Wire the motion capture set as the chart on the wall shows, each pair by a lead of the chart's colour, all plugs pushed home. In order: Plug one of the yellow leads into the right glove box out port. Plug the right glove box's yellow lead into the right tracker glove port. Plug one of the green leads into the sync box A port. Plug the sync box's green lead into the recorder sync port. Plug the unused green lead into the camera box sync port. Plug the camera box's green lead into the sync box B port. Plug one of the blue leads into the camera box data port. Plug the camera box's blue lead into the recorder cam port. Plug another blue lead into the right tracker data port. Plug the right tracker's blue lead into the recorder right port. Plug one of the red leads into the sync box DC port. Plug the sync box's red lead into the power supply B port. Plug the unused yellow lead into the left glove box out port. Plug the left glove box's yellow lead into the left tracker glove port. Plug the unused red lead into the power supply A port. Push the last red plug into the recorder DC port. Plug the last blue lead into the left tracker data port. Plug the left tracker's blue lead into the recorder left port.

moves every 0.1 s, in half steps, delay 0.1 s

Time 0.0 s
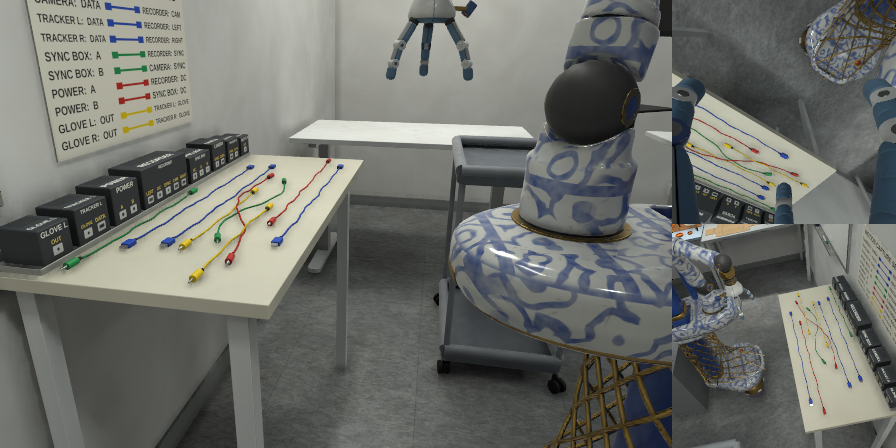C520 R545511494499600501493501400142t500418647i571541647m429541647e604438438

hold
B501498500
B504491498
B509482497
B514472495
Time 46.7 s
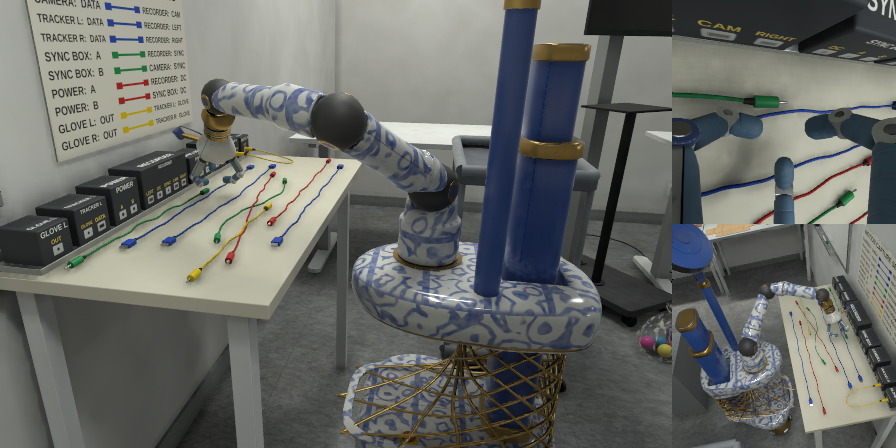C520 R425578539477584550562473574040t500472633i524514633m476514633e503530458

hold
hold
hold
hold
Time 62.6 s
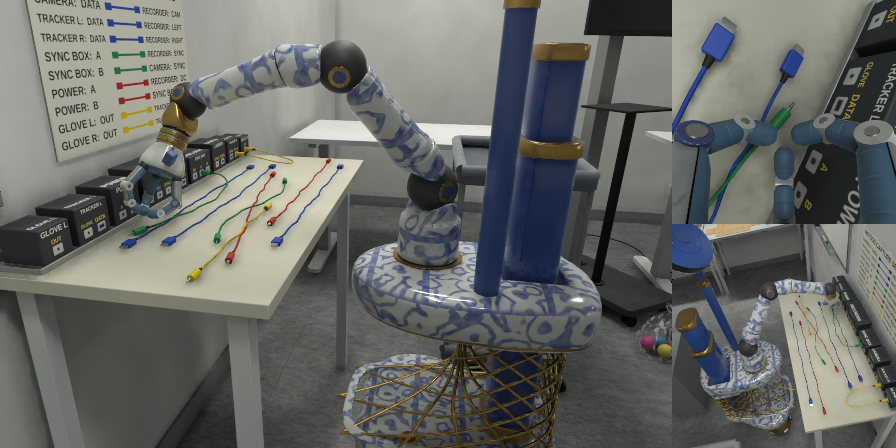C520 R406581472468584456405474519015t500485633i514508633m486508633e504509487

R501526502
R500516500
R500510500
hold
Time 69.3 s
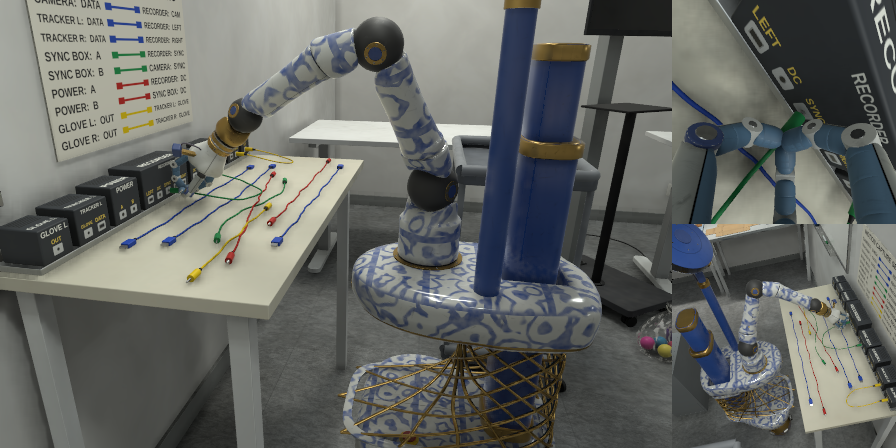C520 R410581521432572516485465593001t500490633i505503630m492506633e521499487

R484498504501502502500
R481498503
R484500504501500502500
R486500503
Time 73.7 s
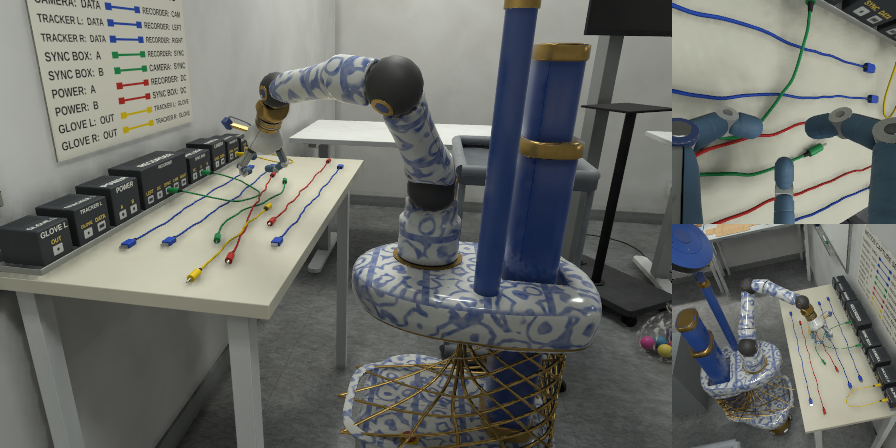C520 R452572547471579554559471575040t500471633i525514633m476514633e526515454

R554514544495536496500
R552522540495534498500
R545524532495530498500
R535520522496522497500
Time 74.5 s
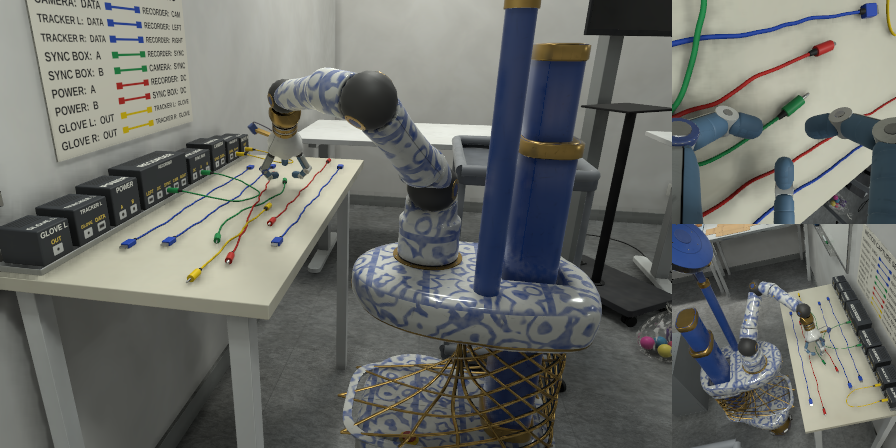C520 R467578558492583556581473552040t500471633i525514633m476514633e516521455

hold
R500508512t500506500i495498500m504497500
R497516524
R497524531i495497500m504497500
R495528528t500503500i495497500m504498500
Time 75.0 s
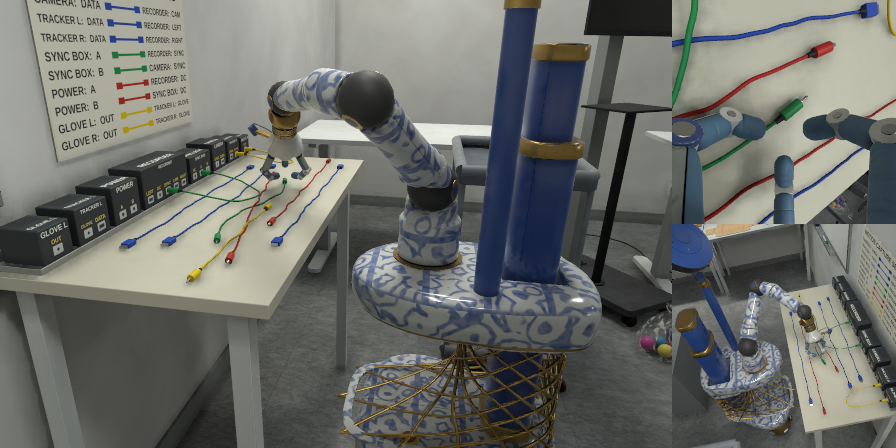C520 R467580560492583556581473552034t500476633i522513633m478512633e514521457

R497528520t500503500m504498500
R499524510
R500514504t500500499i498499499m502499499
Rt500502498i495497497m504498498
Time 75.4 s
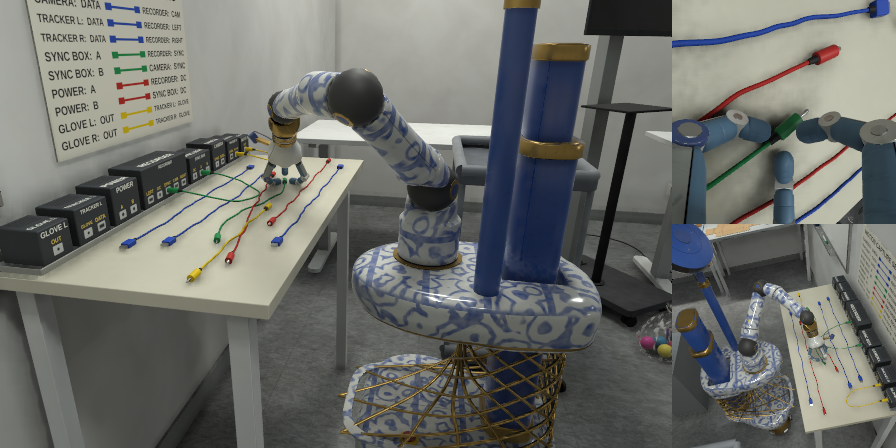C520 R466586565492583556581473552024t500479633i517510633m482510633e510521460

Rt500500499i499499499m501499499
Rt500502499i497498498m503498498
Rt500504499i496497498m505497498
Rt500506498i493496496m507496496
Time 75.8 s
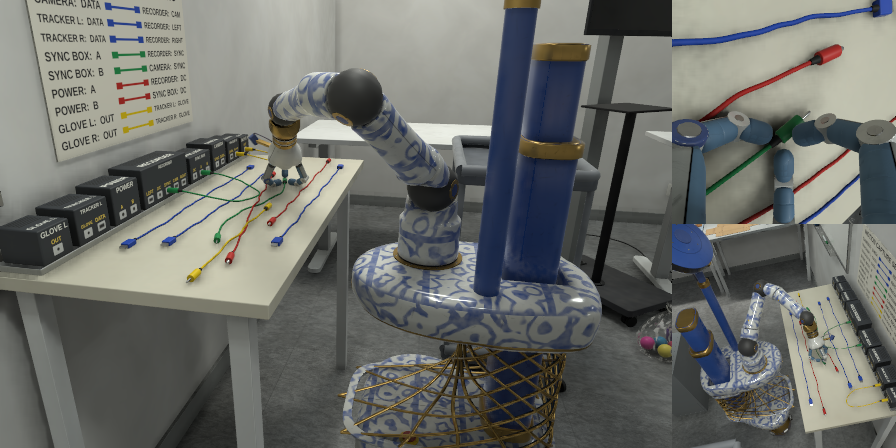C520 R466586565492583556581473552019t500481631i514508631m485508631e510520460

R500502500t500506498i493496497m507496497
Rt500500502i502501503m498501503
R500502500t500502502i500500504m500500504
R500502500t500497502i500500504m495503504
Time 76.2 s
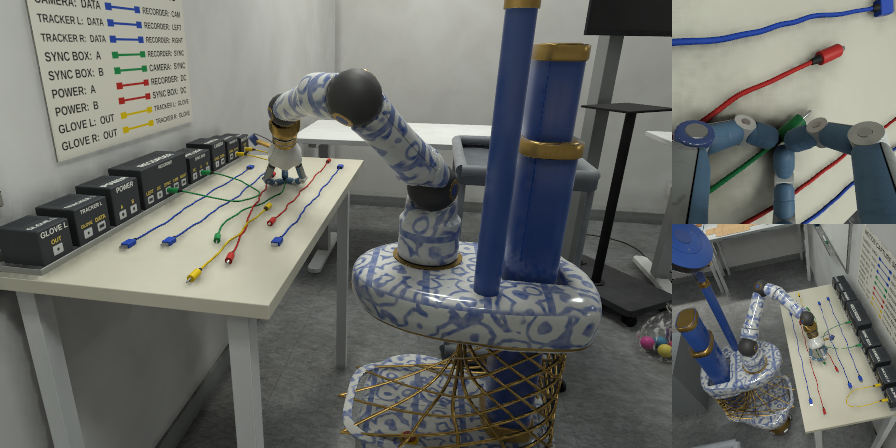C520 R466587565492583556581473552009t500485631i509505630m490506630e510521460

R500504500t500501500i499500501m501500500
R500506500t500501499i498499499m503499498
hold
hold
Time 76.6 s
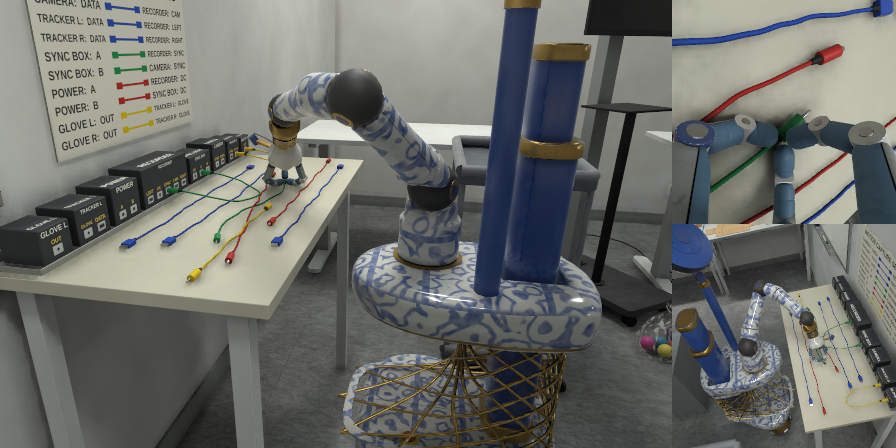C520 R466587565492582556581473552009t500486632i510506630m490506631e510521460

R500504500m501499499
R500496500
R500488500
R500480500t500502499i497498499m502499499
R500474500t500503499i497498499m502498499
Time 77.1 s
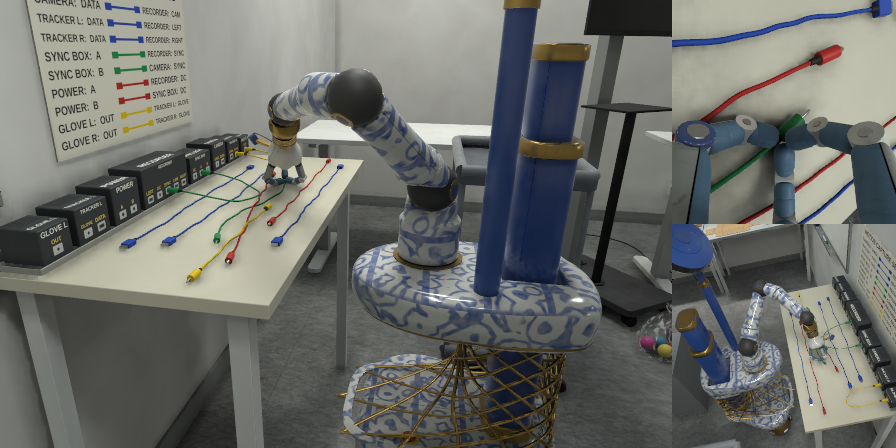C520 R466585565492583556581473552006t500486631i508505630m491505630e511520460

R501466502t500502499i499499500m501499500
R501464502i499500501
R501476502t500502499m502498499
Ri499500500
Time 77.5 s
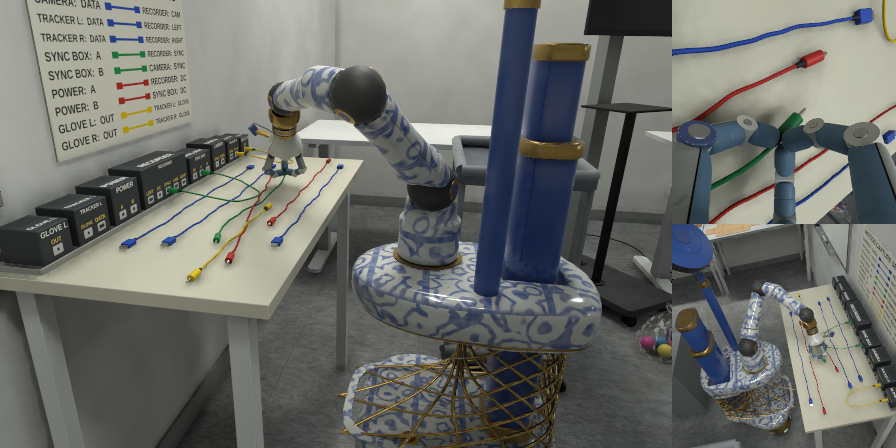C520 R466579565492583556581473552005t500487631i507504630m492506631e512519460

hold
R500500500
R498498501500498500500t500503499
R494492506502492499500
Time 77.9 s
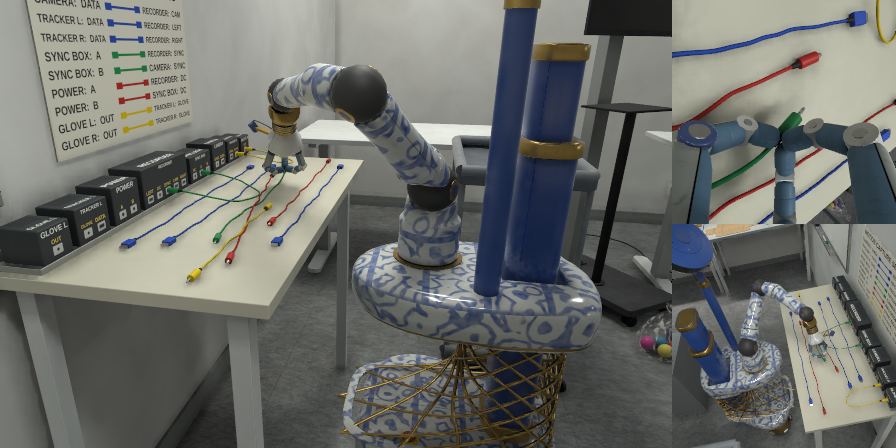C520 R466578565492583556581473552004t500487632i506504630m492506631e512519460

R486484512503482501500m502497499
R477478517504472500500i499499500
R473474522505466502500
R471478525506464503500i498499500m503497498
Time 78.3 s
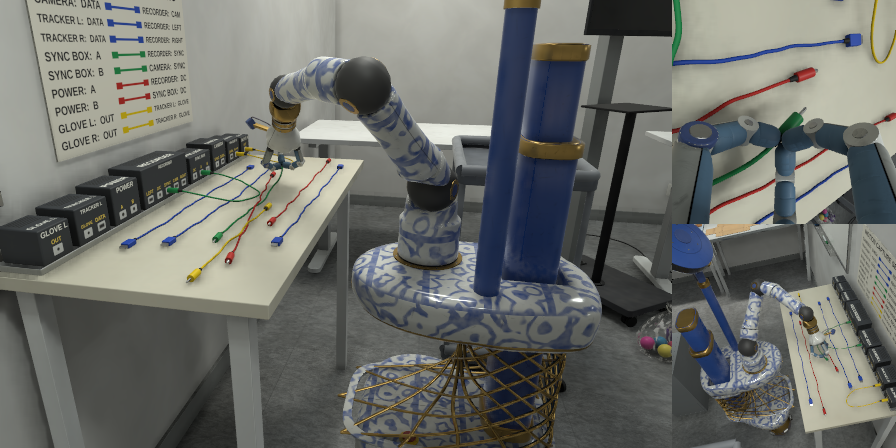C520 R463575567485582556574472561004t500487632i506503630m492506631e514515463

R471484525506462503500t500503498i498499499m503496497
R471490525506460503500
R472492524506460506500t500504498i498499499m504496497
R472494524506460506500i497499498m505496496
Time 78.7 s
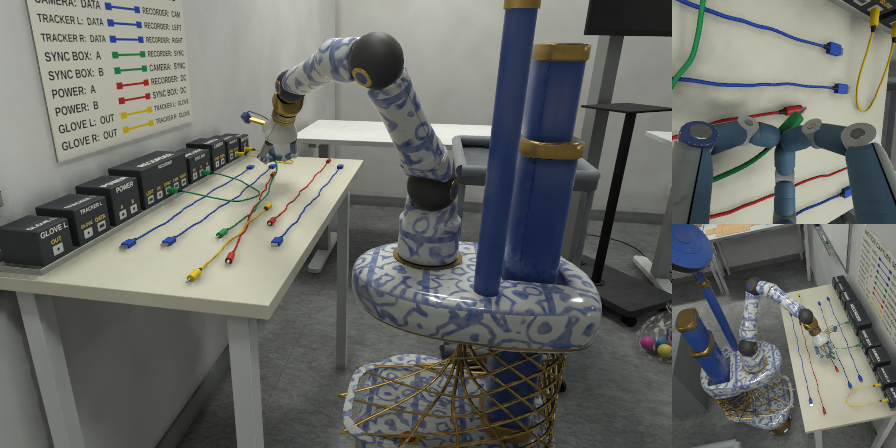C520 R457572572470579553556469577003t500487632i506502630m492505631e521504474

R472498524506460506500t500505497i496499497m506495495
R472500524505460504500t500506496i495498497m507495495
R472502524503462505500t500507496m508494495
R471502525504462507500i494498497
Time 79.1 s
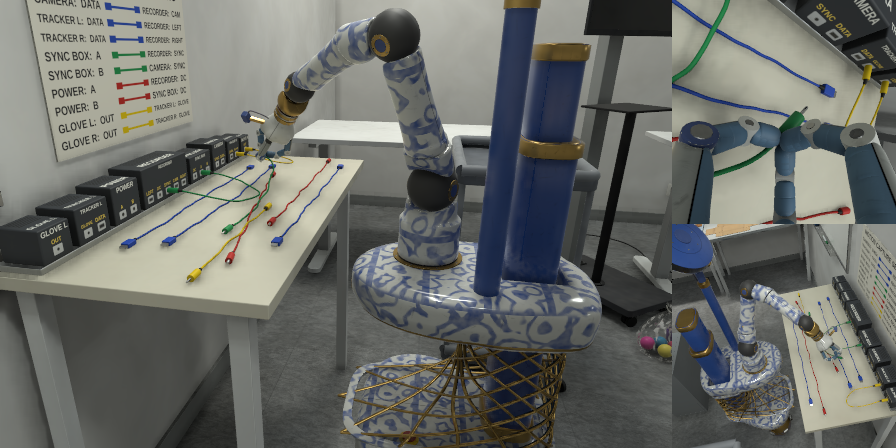C520 R450571577454576545533468589002t500488632i505502630m492506631e530494492

R471500525505460509500
R470502524505460509500t500507496i494497496m508494494
R467508523504460507500
R465518524502462508500
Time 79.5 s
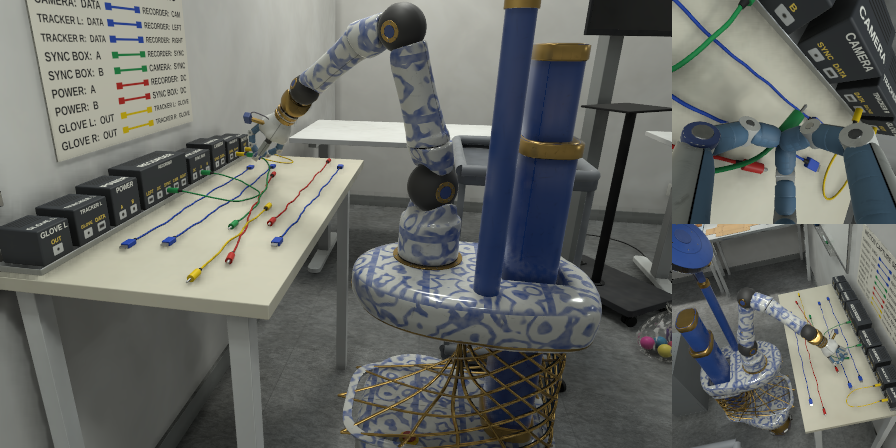C520 R444572582440573533509466593001t500489633i505502630m493506632e534491510

R463526525500462509500
R470526521499470507500
R476522515501478506500
R488514507500488504500i495498497m507494495
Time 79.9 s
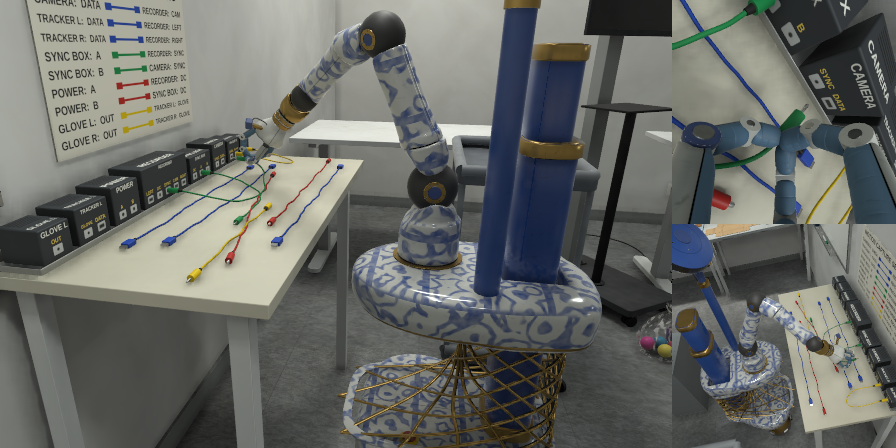C520 R436578586430570516486465592001t500489633i505502630m493506632e523496519

R496506502t500506496
Ri496499498m506495496
hold
R498500501
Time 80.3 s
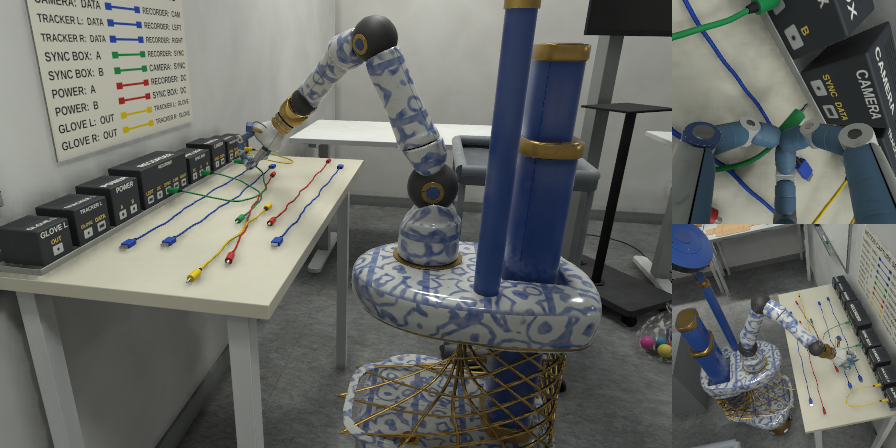C520 R435579587429569514483464592001t500489633i505502631m493506632e522496520

R489502504499504494500
R476504506499508489500
R470506507498508488500
R468506508498508488500
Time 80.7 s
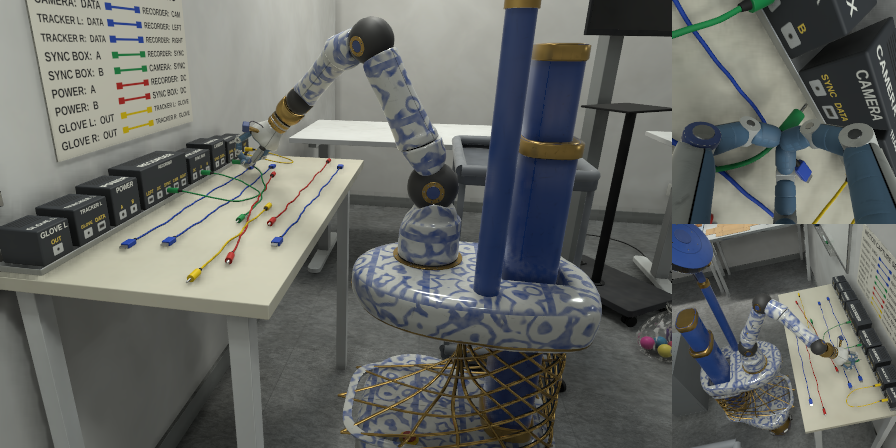C520 R433579588432572515484465593001t500489633i505502631m493506632e519498519

R473506508497506490500
R476506506499504494500
R482506505
R487504505
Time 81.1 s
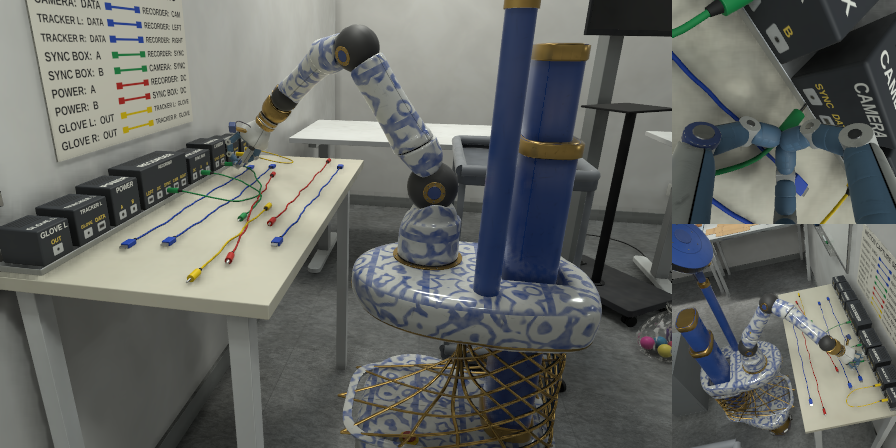C520 R426581589438577517486468594001t500489633i505502631m493506632e511502519

R489504506
R491502505
R493502504
R490500503t500507496i495498497m508494495
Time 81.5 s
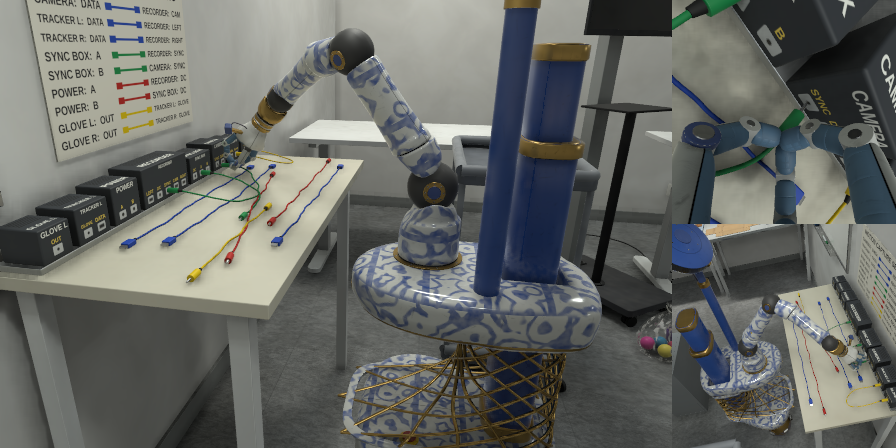C520 R425582590438577517486468594001t500489633i505502631m492506633e510503520

R489500501500500504500i494497496m508493494
R487500501502500508500t500508495i493497495m509493493
R483502502501500511500
R480502502501500511500m510492492
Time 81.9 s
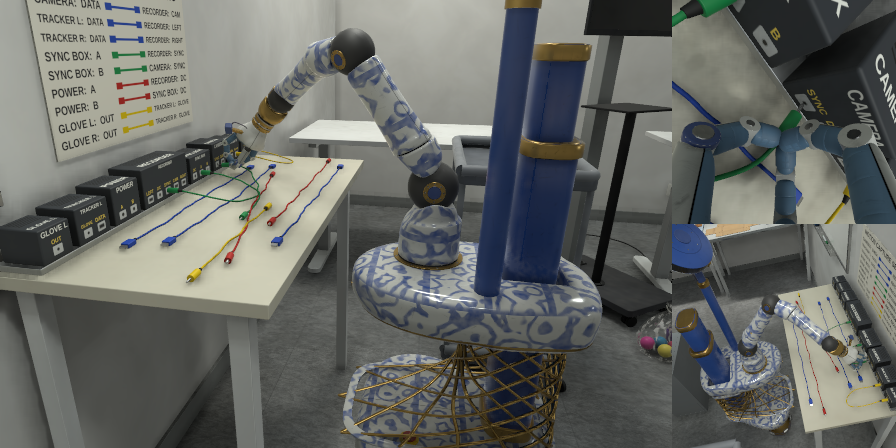C520 R424581591436575517487467594001t500489633i504501630m492507633e510503520

R476502502m511492491
R472502499502500504500i496497497m511492492
R471504498
R485504501500500500500i495497495m510493492
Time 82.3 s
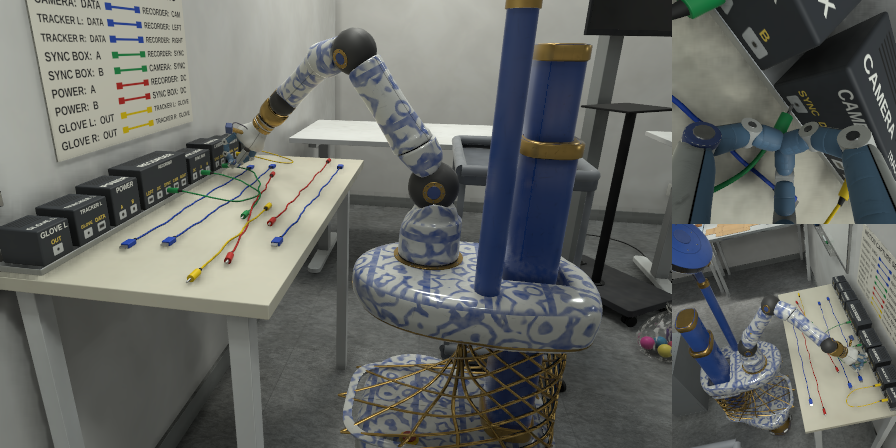C520 R420581591433572518488466593000t500491631i504502631m493505632e509504521

R496498502i493496495
R500498500
R505500497
R512498498m509495494
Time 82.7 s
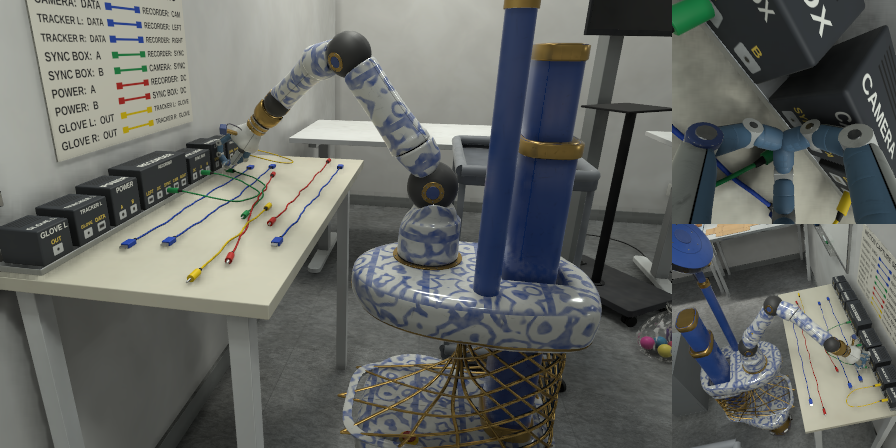C520 R419582591433572518488466593000t500491631i504502631m493503632e509504521

R514500497
R514500497t500502499i498499498m504498497
Rt500501500i500500499m502499499
hold
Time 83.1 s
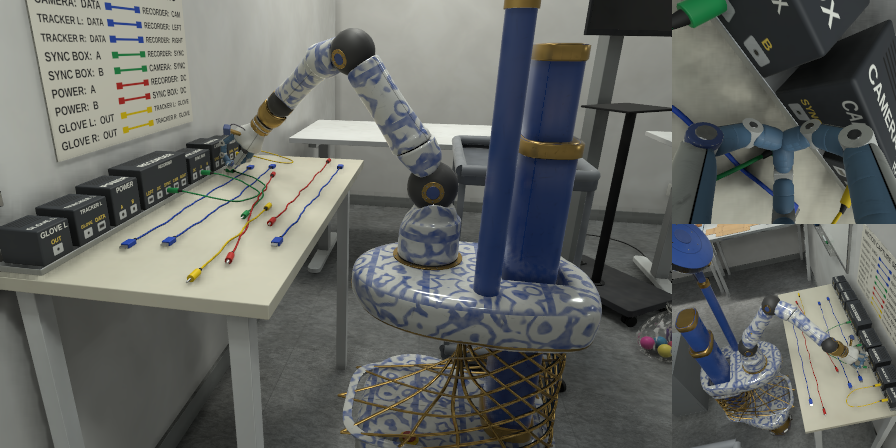C520 R422582591432572518489466593000t500491632i504502631m493503632e511503521

Rt500501499m502499498
Rt500501499
hold
R508500498
R520500496
R535498492499500498500t500504501i499499502m503498501
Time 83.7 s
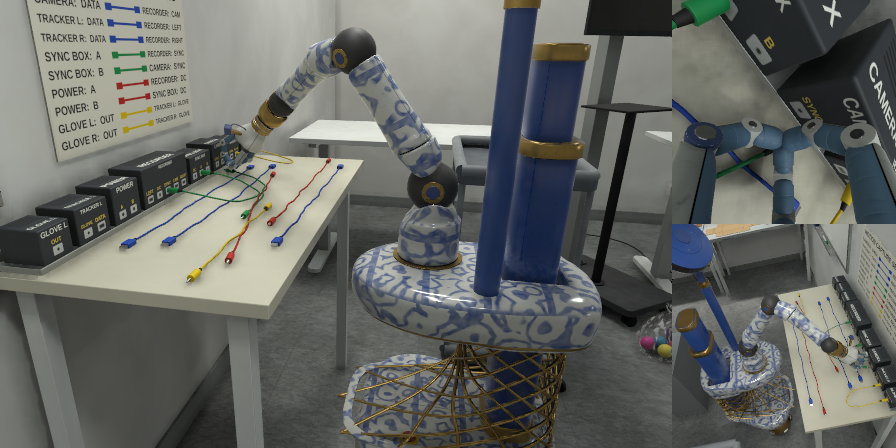C520 R423582590432572518489466593000t500491632i505503631m493504632e512502521

R542494489500500496500
R542492486498500492500t500505500m503498500
R540490485497500490500t500503498i498498498m503498497
R533492489498500492500t500504497i497497497m505497496
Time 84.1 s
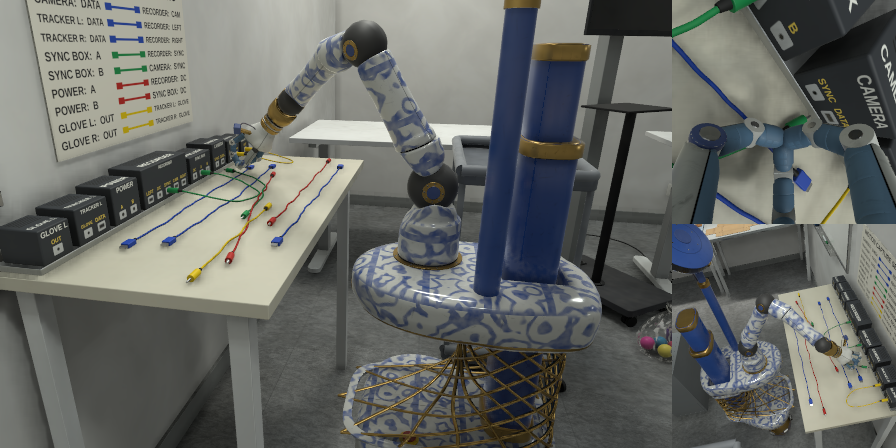C520 R432580588435574518488467594000t500492634i506504634m493504635e519498519

R522492490499500494500m505497496
R513496495
hold
R501500502499500498500
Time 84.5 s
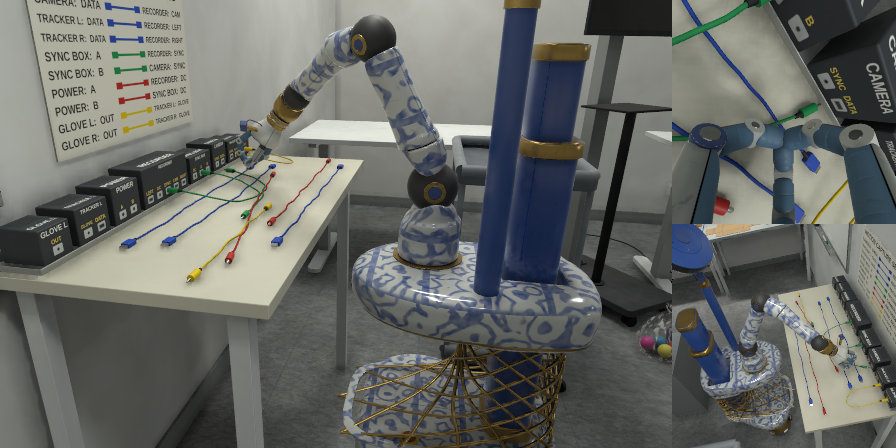C520 R436579586437576517487468594000t500492634i505503633m493504634e521497517

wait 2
Rt500503497
hold
R499500498m504497496
Ri497498498
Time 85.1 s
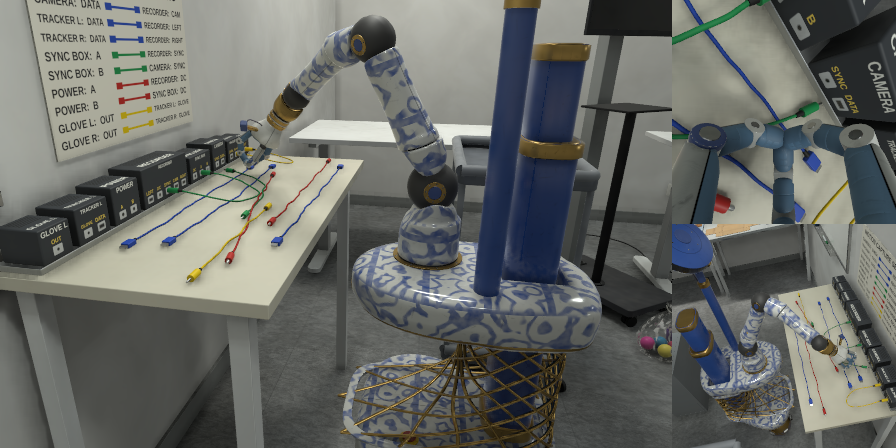C520 R436579586438577517486468594000t500492633i505503633m493503634e521497517

hold
Rt500503498
hold
Ri498498498
R498496501500504500500t500502498i499499498m503498497
R496492502498510496500t500498499i503501499m499500498
R492486507499516494500t500493499i508504500m494503499
